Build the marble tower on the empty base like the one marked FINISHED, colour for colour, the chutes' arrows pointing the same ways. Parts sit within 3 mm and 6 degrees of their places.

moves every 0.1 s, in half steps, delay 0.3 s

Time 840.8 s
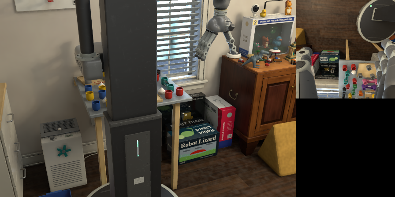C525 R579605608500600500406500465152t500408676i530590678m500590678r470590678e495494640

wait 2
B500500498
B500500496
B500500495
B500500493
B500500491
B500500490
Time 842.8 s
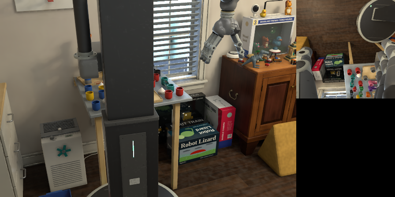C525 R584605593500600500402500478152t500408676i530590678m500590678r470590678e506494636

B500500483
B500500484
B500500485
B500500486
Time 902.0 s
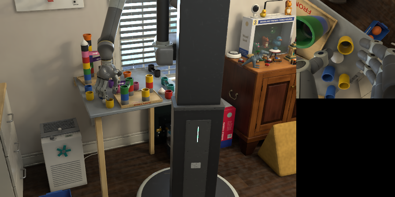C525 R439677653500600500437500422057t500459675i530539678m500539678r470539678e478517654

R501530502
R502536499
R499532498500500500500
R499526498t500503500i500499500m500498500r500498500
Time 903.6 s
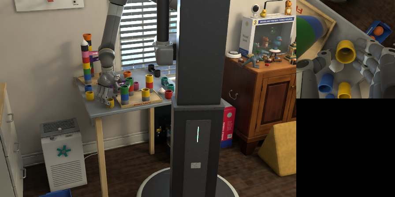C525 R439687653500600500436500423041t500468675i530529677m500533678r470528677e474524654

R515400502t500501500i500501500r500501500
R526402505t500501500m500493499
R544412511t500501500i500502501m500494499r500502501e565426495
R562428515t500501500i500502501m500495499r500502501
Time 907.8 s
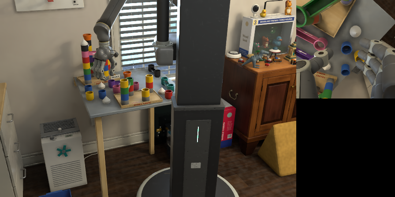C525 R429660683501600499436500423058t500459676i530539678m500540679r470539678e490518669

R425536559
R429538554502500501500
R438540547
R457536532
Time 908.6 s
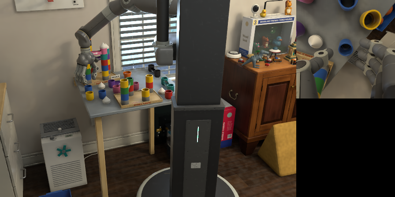C525 R400676704501600499436500423058t500459676i530539678m500540679r470539678e476558668

hold
R500514500
R499530498
R499536498
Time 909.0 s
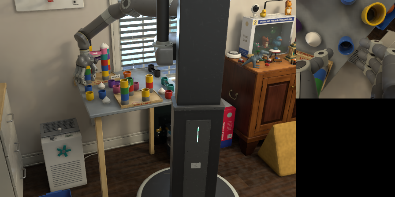C525 R399677705500600500436500423058t500459676i530539678m500540679r470539678e476559668

R500532500t500501500m500499500
R500526500t500504500i500498500m500497500r500498500
R500520500t500503500i500497500m500496500r500497500
R500512500t500505500i500495500m500494500r500495500
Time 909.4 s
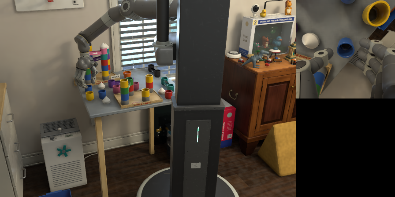C525 R399683705500600500436500423058t500459676i530539678m500540679r470539678e475566667

R502508499t500505500i500495500m500494500r500495500
R501504502t500505500i500495500m500494500r500495500
Rt500502500i500499500m500498500r500499500
Rt500507498i500496499m500496498r500496499
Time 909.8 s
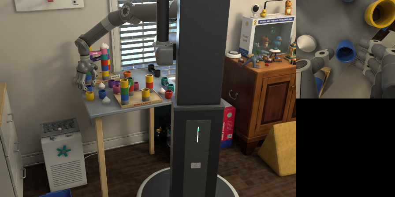C525 R399688705500600500436500423049t500462676i530536678m500535679r470536678e475569666

Rt500512497i500494499m500493498r500494499
R501494498t500513497
R503474497i500495499m500491498r500495499
R510450497t500507499m500491499
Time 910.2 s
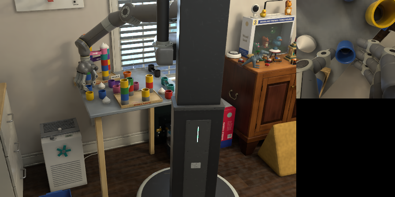C525 R399688705500600500436500423042t500466675i530532678m500532678r470532678e475569666

R527436491t500503499i500499500r500499500
R543432482t500502500i500502501m500492499r500502501
R558434478t500501500
R571436473t500501500i500503501m500493499r500503501
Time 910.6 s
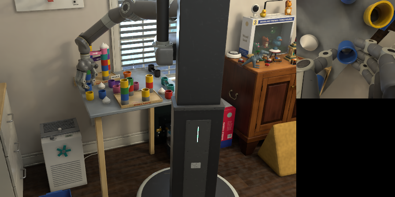C525 R400681705500600501436500423041t500470675i530526677m500535679r470526677e477556669

R581440468t500501500m500494499
R584446465t500501500
R586452465t500501500m500495499
R588456464t500501500i500501500r500501500
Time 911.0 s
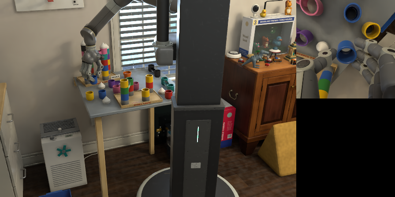C525 R414667700499600501436500423042t500468676i530528678m500533679r470528678e486530673

R592460465t500501500m500496499
R592464465i500501500r500501500
R594468463
R594472463i500501500
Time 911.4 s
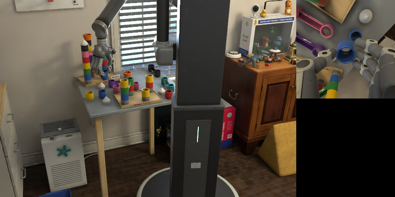C525 R433656692499600501436500423042t500467676i530529678m500533679r470529678e497511671

R596478462t500501499
R596484462
R596490462
R597496462
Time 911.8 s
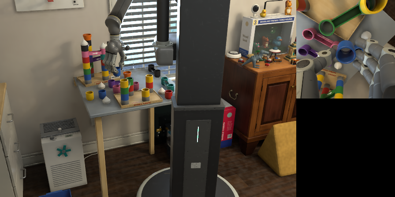C525 R454649684499600501436500423043t500466676i530530678m500532679r470530678e508497667

R596510462t500504500i500499500m500495499r500499500
R592524465t500505499i500498500
R577540471
R556554477
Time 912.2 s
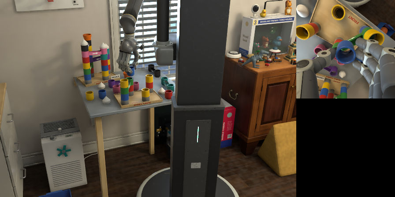C525 R475648675500600501436500423043t500466676i530531678m500532679r470530678e516489662

R533554485t500503499
R517544493t500502500i500501500m500496499
R506526498t500501500r500501500
hold
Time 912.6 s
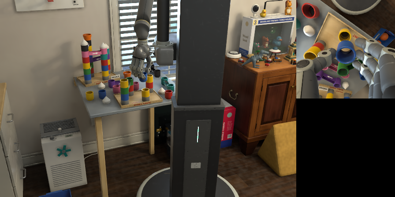C525 R490658670500600500436500423042t500467676i530529678m500532679r470529678e508493662

R500500500i500501500
hold
hold
R500506500
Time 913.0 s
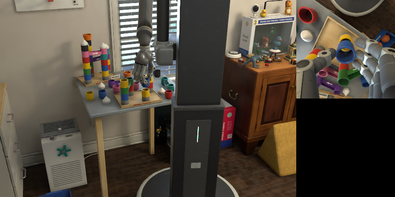C525 R491662669500600500436500423042t500466676i530530678m500532679r470530678e504495662

R501516498
R501522498
R500520500
R501518502
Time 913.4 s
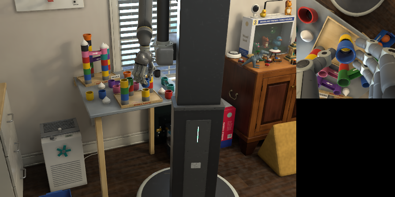C525 R492664669500600500436500423042t500466676i530530678m500532679r470530678e502497662

R500516500
R500514500
R500510500
hold
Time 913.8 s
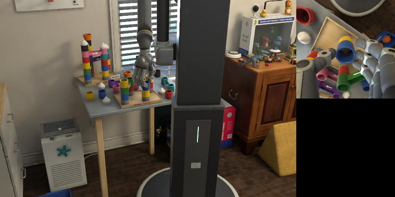C525 R492668669500600500436500423042t500466676i530530678m500532679r470530678e497501662

hold
Rm500498500
Rt500501500m500499500
R500498500t500499500i500501500m500501500r500501500
R500494500t500497500i500503500m500502500r500503500
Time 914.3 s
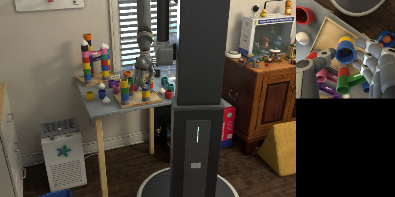C525 R492669669500600500436500423042t500466676i530530678m500532678r470530678e496502662

R502474501t500496500i500504500m500504500r500504500
R509452504500502500500t500495500i500506500m500504500r500506500
R535444514497514497500t500494500i500507500m500506500r500507500
R562450523492528494500e603460529
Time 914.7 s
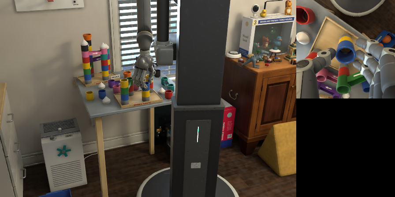C525 R491667669500600500436500423047t500464676i530532678m500534679r470532678e499499661

R583474534488542493500e598482540
R597500537485554490500e596508557
R599528538483560490500e592536573
R591550538481562492500
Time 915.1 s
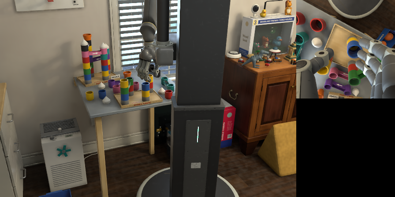C525 R504657674503600495422500437057t500459676i530539678m500539679r470539678e518491666

R572566529480562493500
R551574520482558494500
R528564511489540497500
R512546505494522500500
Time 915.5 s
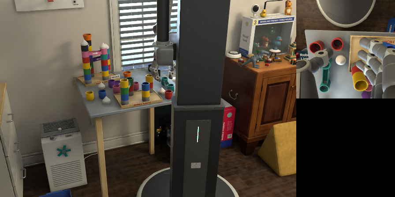C525 R523667681504598479402499479058t500458676i530539678m500540679r470539678e538503683

R502524501
R500508500500502500500
hold
hold
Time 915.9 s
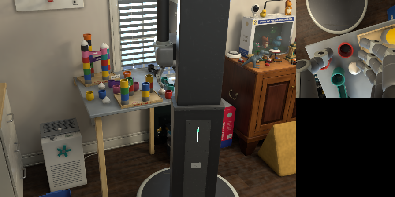C525 R526677682500596472400500499058t500458676i530539678m500540679r470539678e544514691

R500514500
R500528500502500499500
R500534500
R500532500t500501499m500499499
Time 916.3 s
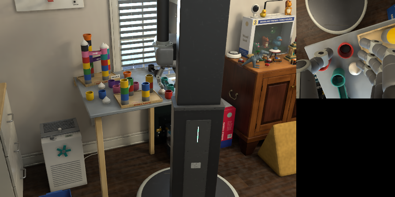C525 R526679682500596472400500500058t500458676i530539678m500540679r470539678e543515692

R500528500t500504499i500498500m500497499r500498500
R500522500t500504500i500497500m500496500r500497500
R500514500t500505500i500495500m500495500r500495500
R500508500t500504500i500495500m500495500r500495500
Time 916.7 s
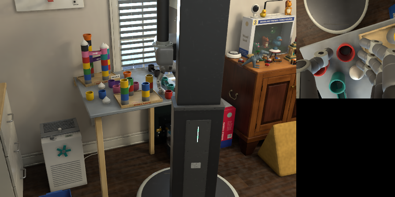C525 R526686682500596473400500500056t500459676i530539678m500539678r470539678e541522695

Rt500505500i500495500m500495500r500495500
Rt500501500i500499500m500499500r500499500
Rt500508498i500496499m500496499r500496499
Rt500514497i500493499m500493499r500493499
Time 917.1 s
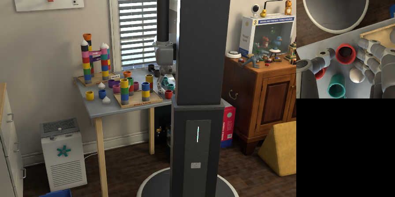C525 R526688682500596473400500500046t500464676i530534678m500533678r470534678e541524696

R500496500
R500472500i500495499m500491498r500495499
R498446499t500507499m500490498
R491424496500502500500t500503499i500499500m500490498r500499500
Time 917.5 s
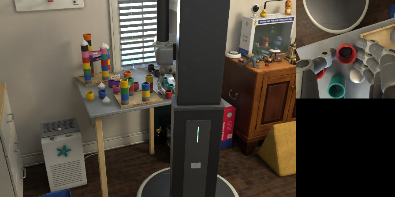C525 R526688682500596473400500500040t500470675i530528677m500534679r470528677e541523696

R480414493500508500500t500501500i500501501m500492499r500501501
R466414488498520501500t500501500i500502501r500502501
R452420482498530501500t500501500i500502501m500493499r500502501
R440430477498536501500t500501500i500502500r500502500
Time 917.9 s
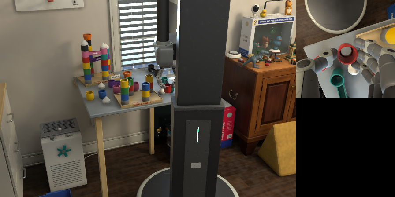C525 R524672682499596474400500502041t500470675i530526677m500534679r470526677e543509688

R431438473498538501500t500501500m500495499
R424448470498538501500t500501500i500502500r500502500
R422458471500536500500t500501500
R426474472500536500500t500501500
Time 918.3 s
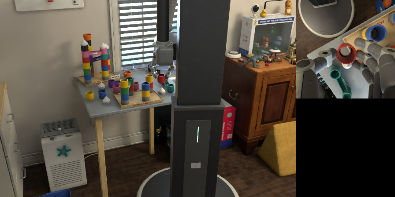C525 R511657677493596474404500528042t500468676i530528678m500533679r470528678e542496678

R436488476499534502500m500496499
R456504483499522502500
R477516490498510501500
R491514496500504500500
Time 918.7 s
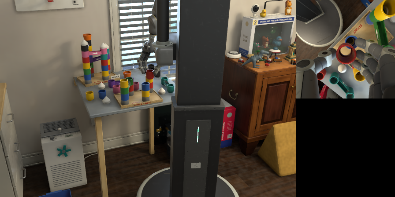C525 R495650671486596477415500553042t500467676i530529678m500533679r470529678e535490672

hold
R502500499501500502500
Rt500501499
R500500500
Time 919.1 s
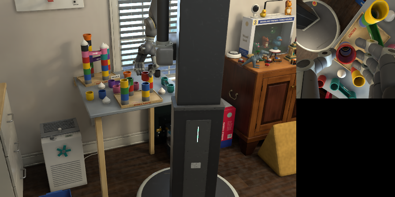C525 R492653669485596478418500557042t500467676i530529678m500533679r470529678e532492673

hold
R500508500
R502518499t500502500m500496499
R500522500t500503500
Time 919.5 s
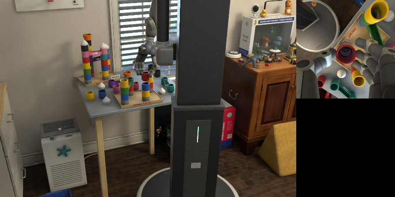C525 R492653669485596478418500557042t500467676i530529678m500532679r470529678e533492674

R501520502
R500516500
R500514500
R500512500
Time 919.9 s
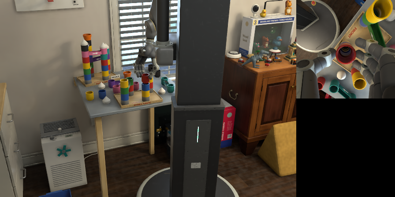C525 R492657669485596478418500557042t500467676i530529678m500532678r470529678e532496677

R500508500t500502499
hold
hold
R502502499
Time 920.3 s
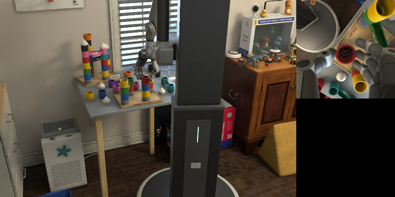C525 R492659669485596478418500557042t500467676i530529678m500532678r470529678e531498678

hold
R500500500t500502500m500497500
Rt500501500m500499500
R500498500t500499500i500501500m500501500r500501500
Rt500498500i500503500m500502500r500503500
R500494500t500496500i500504500m500503500r500504500
R499474502t500495500i500505500m500504500r500505500
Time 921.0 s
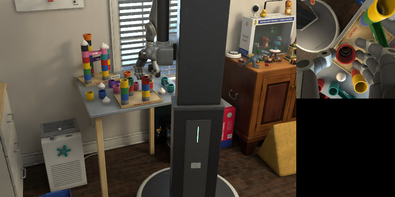C525 R492659669484596478418500557043t500467676i530529678m500533679r470529678e531498678

R496452507t500501499i500501500m500498499r500501500
R482450525502504499500t500506499i500498500m500496499r500498500
R466462550503508497500t500503500r500498500
R451486573505516495500t500505500r500498500
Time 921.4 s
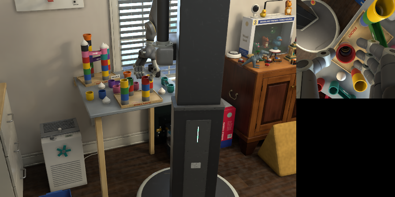C525 R492655670484596478418500557050t500463676i530534678m500536679r470534678e533494675

R442508586507522494500t500499500i500501500m500501500r500501500
R439524589507524494500t500499500i500500501m500499500r500500501
R439532589508526492500
R440538586510526491500m500499500
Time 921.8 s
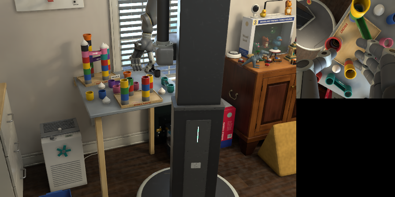C525 R484649682485597482423500564041t500467676i530531678m500532678r470532678e526493672

R441542584510526491500r500499500
R443546583508526492500
R443548583508526492500e421570500
R443550583508526490500e421578498
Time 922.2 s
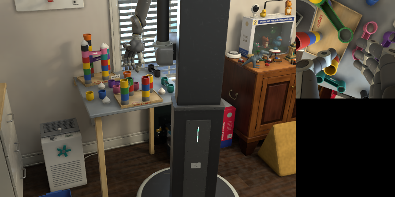C525 R470657702489599490437501578042t500466676i530532679m500531678r470532679e510504674

R443552581508526490500
R450552575508524492500
R459548565506520492500
R471538547505514495500
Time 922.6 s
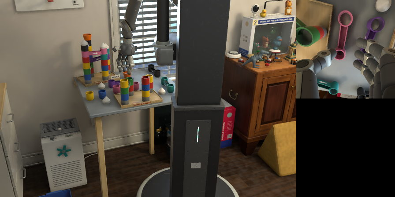C525 R458667720495600496454502589042t500466676i530532679m500531678r470532678e494522675

R481530530
R491516513
R499504504502500501500
R502500499
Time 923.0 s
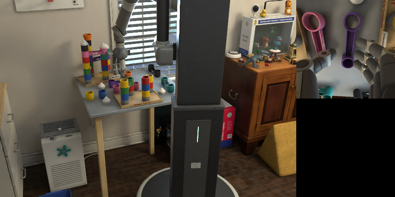C525 R449677733501600499466501594042t500466676i530532679m500531678r470532678e487538676

hold
R500504500
R500518500
R502534499502500499500
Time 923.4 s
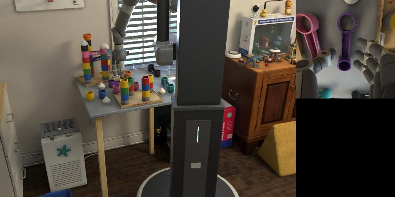C525 R449678734500600500466500594042t500466676i530532679m500531678r470532678e487538676

R502542501
R500542500t500503500i500495499m500497500r500495499
R500536500t500510500i500494499m500490500r500494499
R500526500i500494500
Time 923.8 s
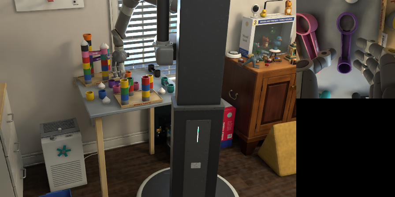C525 R449683734500600500466500594042t500466676i530532679m500531678r470532678e486543677

R500516500t500504500i500495500m500496500r500496500
R502510499t500504500i500495500m500497500r500496500
R500504500m500501500r500496500
Ri500499500m500499500r500499500
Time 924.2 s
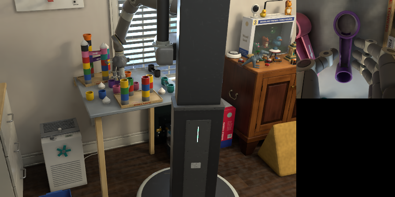C525 R449690734500600500466500594026t500474676i530526678m500523678r470526678e486549678

Rt500509497i500496499m500495499r500498499
Rt500514495i500493498m500492498r500495498
R500496500t500511496i500494498m500494498
R500474500i500494498m500493498
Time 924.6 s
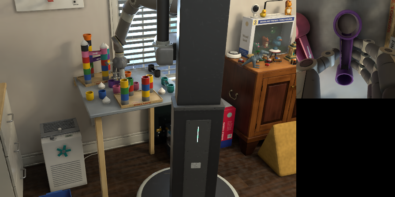C525 R449691734500600501466500594024t500476676i530523678m500523678r470524678e486549678

R500452500t500509497m500494498r500495499
R502444499500498500500t500508497r500496499
R505448497500494500500t500508498i500495499m500494499
R507452494500482500500t500507498m500495499
